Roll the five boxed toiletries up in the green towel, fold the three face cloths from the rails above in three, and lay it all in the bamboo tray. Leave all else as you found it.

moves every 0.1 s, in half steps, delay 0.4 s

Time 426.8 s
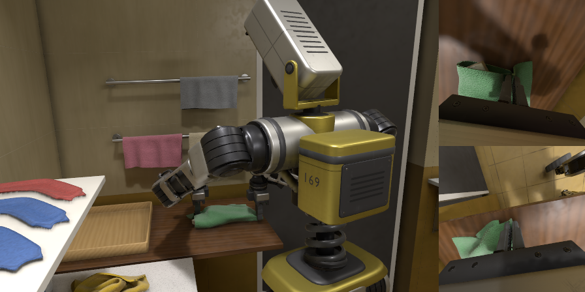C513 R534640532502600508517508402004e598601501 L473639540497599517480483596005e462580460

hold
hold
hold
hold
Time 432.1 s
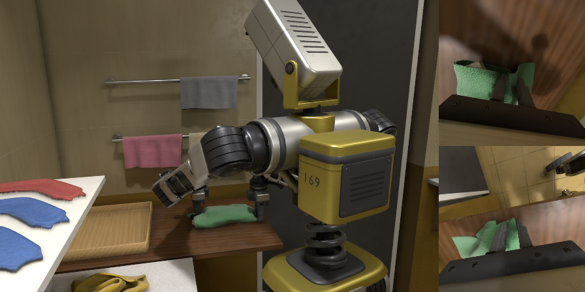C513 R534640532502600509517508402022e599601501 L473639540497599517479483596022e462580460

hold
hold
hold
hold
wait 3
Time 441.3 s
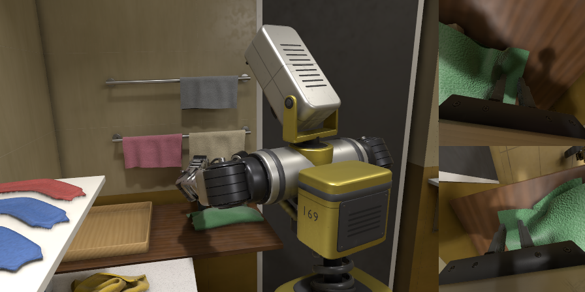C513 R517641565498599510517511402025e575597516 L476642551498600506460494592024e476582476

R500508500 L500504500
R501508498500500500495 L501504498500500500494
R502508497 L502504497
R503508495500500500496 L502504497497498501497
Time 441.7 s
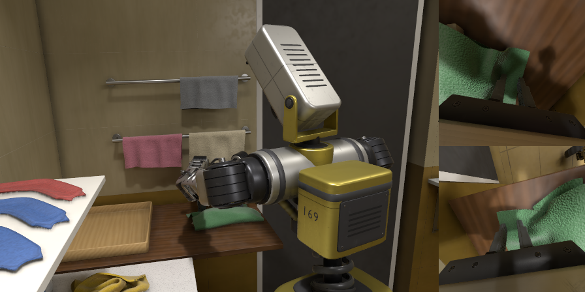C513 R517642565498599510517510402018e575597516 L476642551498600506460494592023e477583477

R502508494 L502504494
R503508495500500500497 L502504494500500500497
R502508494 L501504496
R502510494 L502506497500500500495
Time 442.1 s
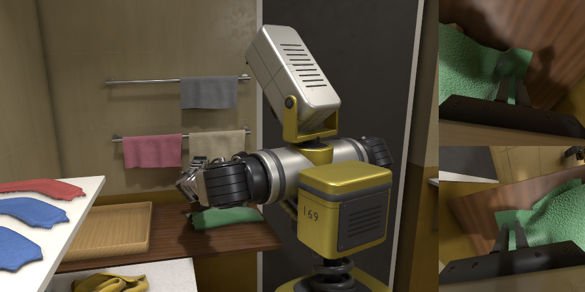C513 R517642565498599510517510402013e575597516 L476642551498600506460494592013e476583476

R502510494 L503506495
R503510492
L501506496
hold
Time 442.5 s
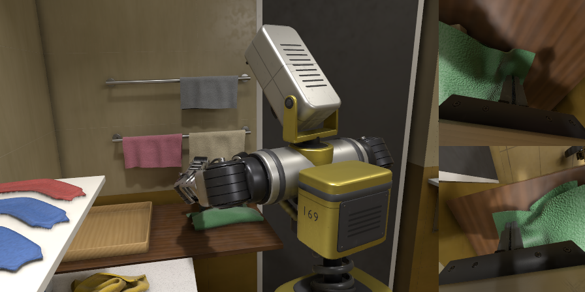C513 R517642564497599511517511402001e576598515 L477642550497600505460494591004e475584475

hold
hold
hold
hold
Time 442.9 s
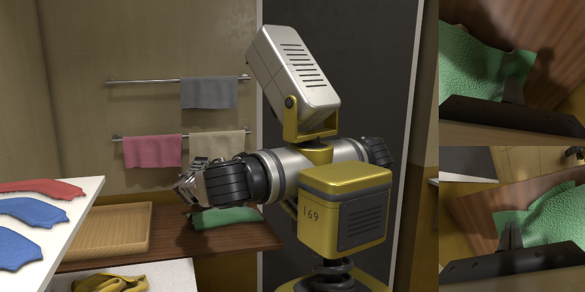C513 R517642563497599511517511402001e577599515 L477643549497600506460494591000e474585474

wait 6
R501506498497500498506 L498502499498500499510
R502502497495500497512 L497498501497500498513
R502498497495500497500 L494494501497500498500
R502496497492500497507 L490490500497500498507
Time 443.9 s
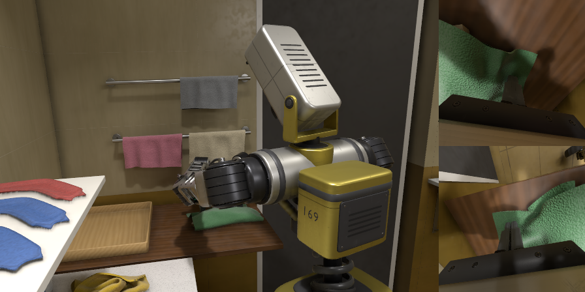C513 R517642563497599511517511402001e577599515 L477643549497600506460494591000e474585474

R503496499492500497500 L486490500497502498500
R504496501491500499507 L484496499494504498506
R506498502491502499500 L481498499494504498500
R504500501491502499500 L483498500497504498500
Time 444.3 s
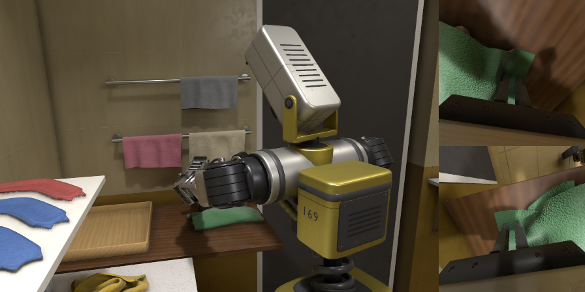C513 R518642562499600508517508402020e575597516 L476642549499600504460496591020e475583475

R502504501494500498500 L488504499498502499500
R500506500 L496506499
R500508500 L500508500
R500508500500500500503 L500508500
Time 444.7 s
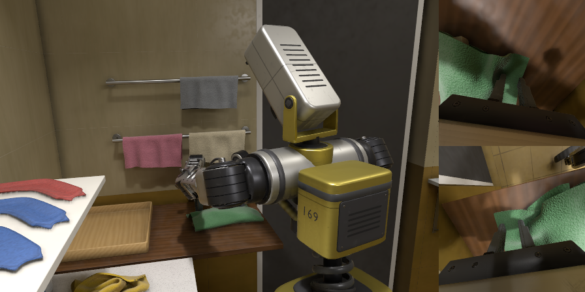C513 R519641562500600501517501401027e574595516 L473641549500600500462500592026e477580478

L500506500
hold
hold
hold
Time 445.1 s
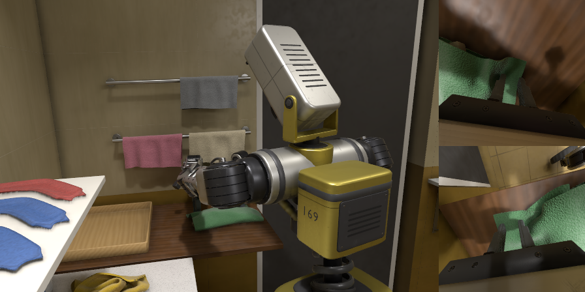C513 R519642562501600499517499401029e573594516 L472642549500600499462501593026e478579478

hold
L499502502
hold
L499502502
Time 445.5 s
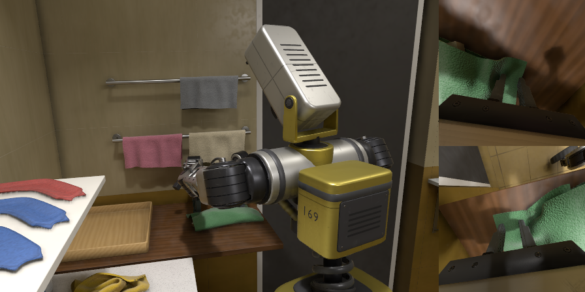C513 R519642562501600499517499401029e573594516 L472642549500600499463501593026e478580478

L499502502
hold
hold
hold
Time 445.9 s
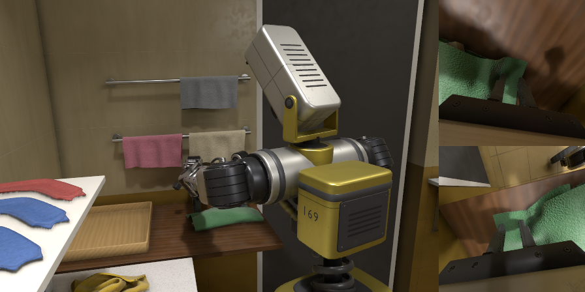C513 R519642562501600499517499401029e573594516 L472642549500600499462501593026e478579478

R500506500500500500497 L500502500498502499503
L500504500498502499503
L500504500500500500500
L500504500500500500497
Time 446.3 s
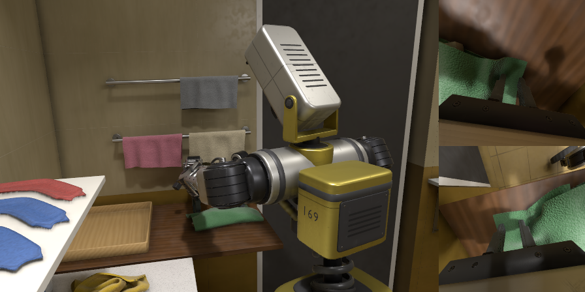C513 R519642562501600499517499401029e573594516 L471642549500600499462501593026e479579478

L500506500500500500500
hold
hold
hold
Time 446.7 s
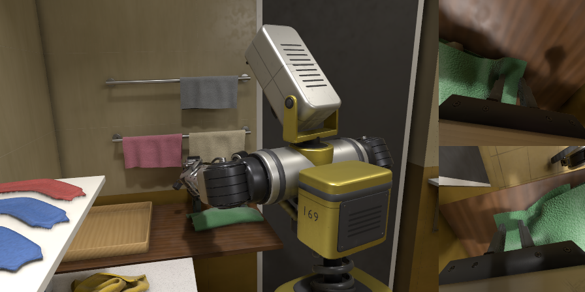C513 R519642562501600499517499401027e573594516 L471643549501600499463501593027e479578479

R500508500 L500506500
L500508500
L500508500500500500503
R500506500
L498506499
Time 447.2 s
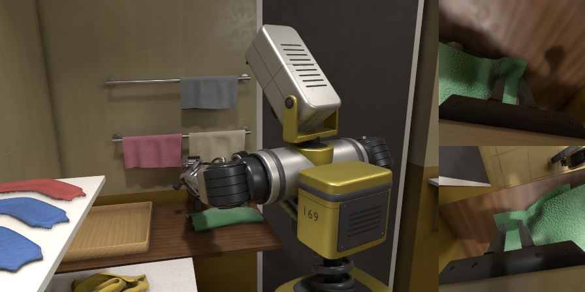C513 R519642562501600500517499401027e573594516 L472643549501600499463501593026e479579479

hold
R501506498498500499496 L498508499498500499494
L499508497
R501506498498500499495 L501508496500498500493
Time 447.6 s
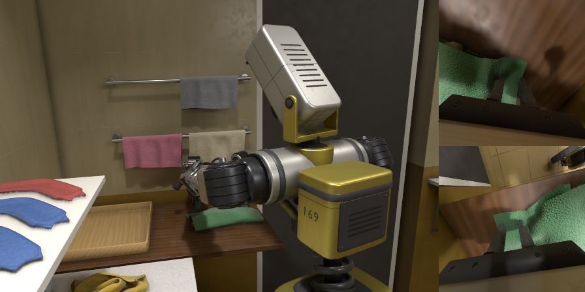C513 R519642562501600500517499401027e573594516 L472643549500600500463501593028e480579479

R502506497
R502508497500500500495 L501508496500500500495
R502508497
R502506497498500499496 L501508496498500499496
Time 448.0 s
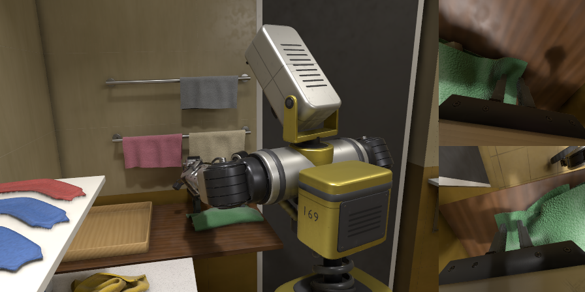C513 R519642562501600499517499401023e573594516 L472643549501600499463501593023e480578479

L502508494
R501508496498500499497 L501508496497500501497
L502508494
R502508497
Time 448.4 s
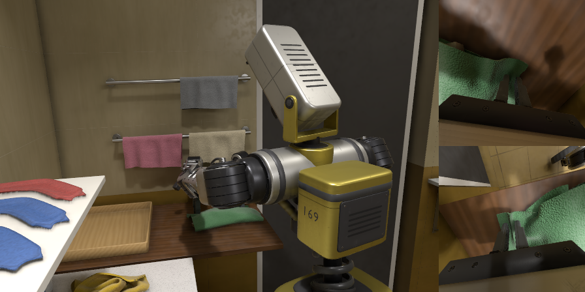C513 R519642562501600500517500401013e574595516 L472643549500600500463500593013e477580477

R503508495 L501506496
L502506494
L501508496
R502508497
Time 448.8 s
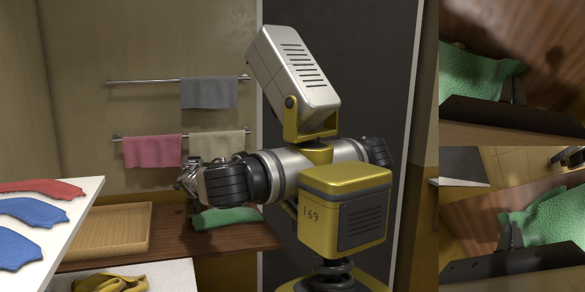C513 R519642561501600499517499401004e574595516 L472643548500600499463501593004e477581477

hold
R501510498
hold
hold
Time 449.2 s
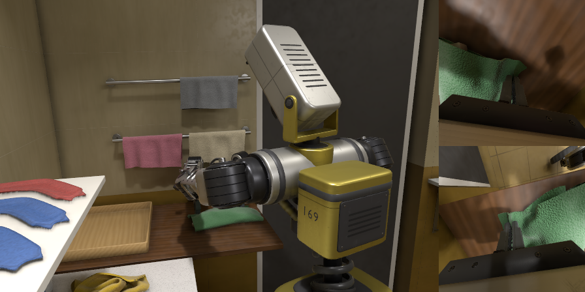C513 R519642561501600499517499401004e574596516 L472643548500600499463501593004e476581477

hold
hold
hold
hold
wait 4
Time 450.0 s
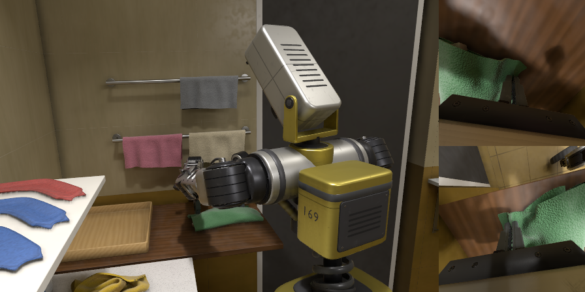C513 R519642561501600499517499401004e574596516 L472643548500600499463501593004e476581477

hold
hold
hold
hold
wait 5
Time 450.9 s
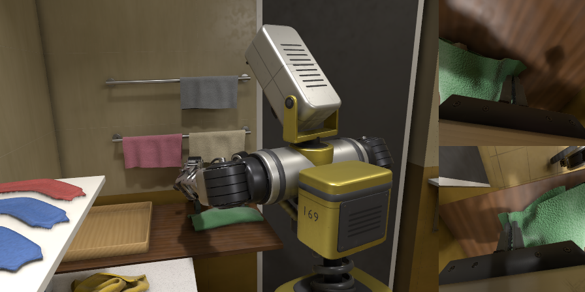C513 R519642561501600499517499401004e574596516 L472643548500600499463501593004e476581477

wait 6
R502500497502500501500 L499498497503500499500
R503490492504500501500 L499488494504500501500
R504476491508500503500 L500476493506500502500
R503464488511500502500 L502464489508500503500
R506462485512500503500 L505462486509502504500
R505464479515500503500 L505462482509504504500
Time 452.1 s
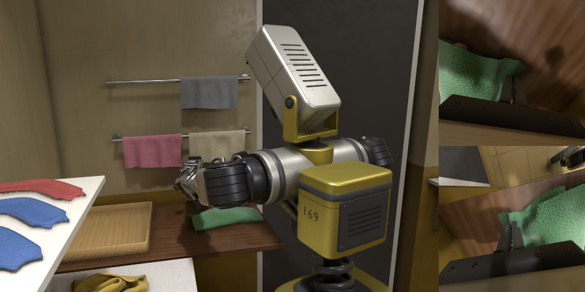C513 R519642561501600500517500401004e575596516 L472642548500600500463500593004e475582476

R509466472515500503500 L507466476509506504500
R510466468515500503500 L507468471512506503500
R509470465513500502500 L509470470512506503500
R507472464512500501500 L510472468509508504500
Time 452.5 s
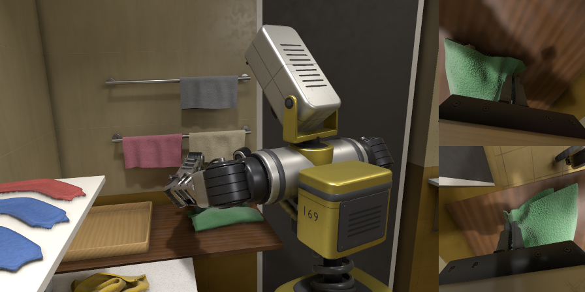C513 R520635558499600507517507402004e579599516 L473636546498600506464494593004e467586471

R510474463509500501500e516506501 L510474468506508502500
R511474462e523494513 L511474466504506501500
R511476459503500499500e529480525 L512474465504506501500
R512476457503500499500e530468530 L511476462503506502500
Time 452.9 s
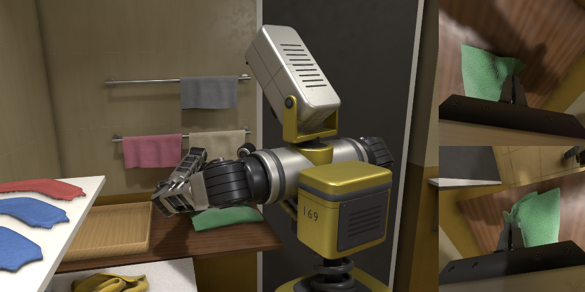C513 R522628551496598519517519403004e584604514 L474629540495599514468485593004e459589464

R512478457502500501500e530466527 L511478459502506501500
R512480457502500501500e525468524 L511480459503508499500
R513486456502500501500e521474519 L511484459504508501500e473494472
R512490457502500501500e516478516 L510490461503506502500e469484474
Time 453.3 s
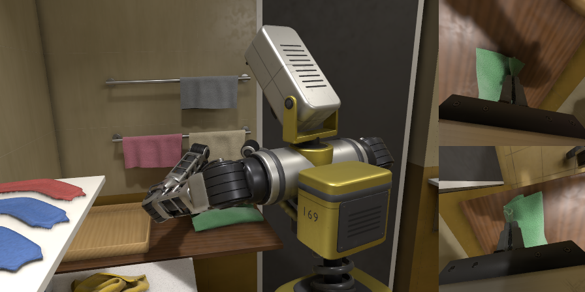C513 R524622542496597524517524405004e590601518 L477622531495598520473479594004e453591457

R508494474e509486508 L507494476
hold
R500502500
hold
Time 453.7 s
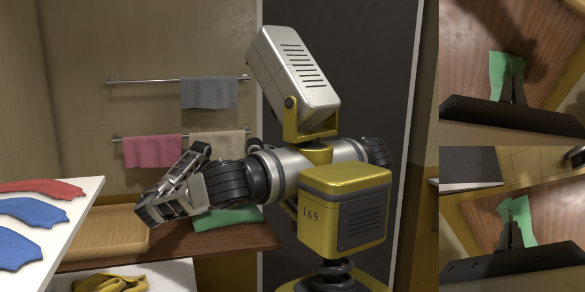C513 R527618534495596526517526405004e594596521 L479618524495597523478477595004e449591453

hold
hold
hold
hold
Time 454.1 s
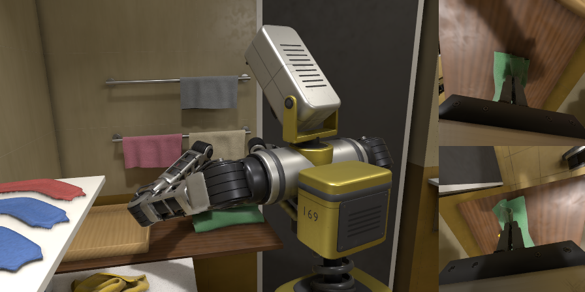C513 R528618530495596526516527405004e596595522 L480618521495597523479476595004e446589451

hold
hold
hold
hold
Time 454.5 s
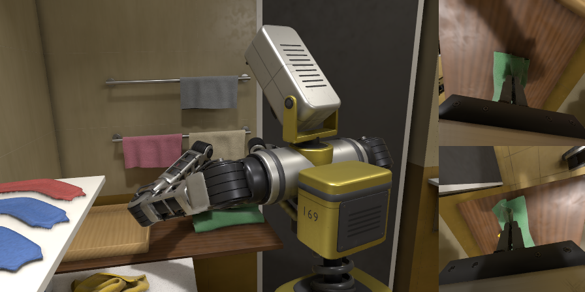C513 R527618530495596526516527405004e596595522 L480618521495597523479476595004e447589451

hold
hold
hold
hold
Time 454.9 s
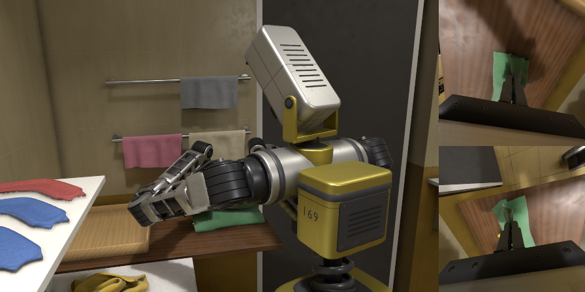C513 R527618530495596526516527405004e596595522 L480618521495597523479476595004e447589451

hold
hold
hold
hold
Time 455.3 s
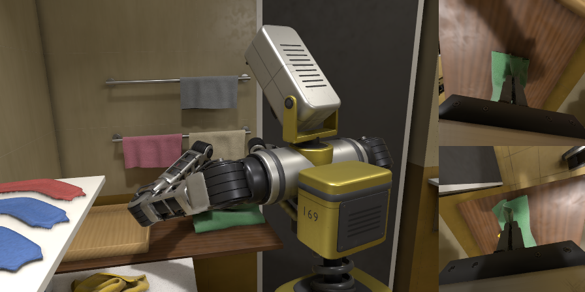C513 R527618530495596526516527405004e596595522 L480618521495597523479476595004e447589451

hold
hold
hold
hold
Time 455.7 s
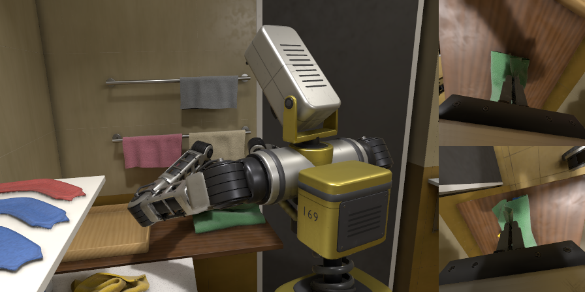C513 R527618530495596526516527405004e596595522 L480618521495597523479476595004e447589451

hold
hold
hold
hold
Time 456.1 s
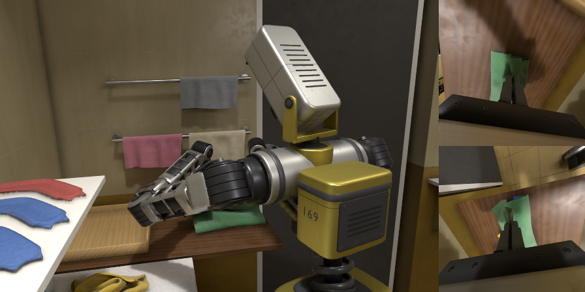C513 R527618530495596526516527405004e596595522 L480618521495597523479476595004e447589451

hold
hold
hold
hold
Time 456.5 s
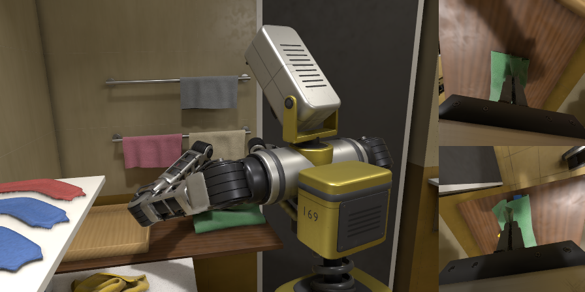C513 R527618530495596526516527405004e596595522 L480618521495597523479476595004e447589451

hold
hold
hold
hold
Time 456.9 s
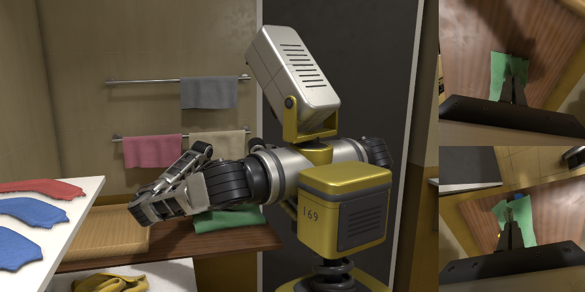C513 R527618530495596526516527405004e596595522 L480618521495597523479476595004e447589451

hold
hold
hold
hold
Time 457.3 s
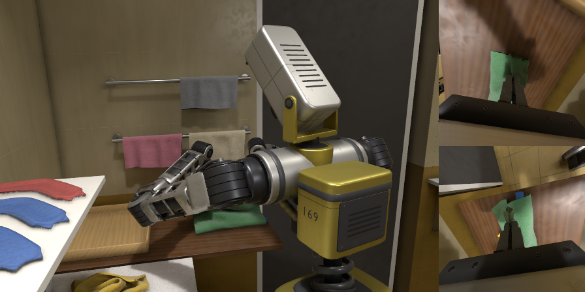C513 R527618530495596526516527405004e596595522 L480618521495597523479476595004e447589451

hold
hold
hold
hold
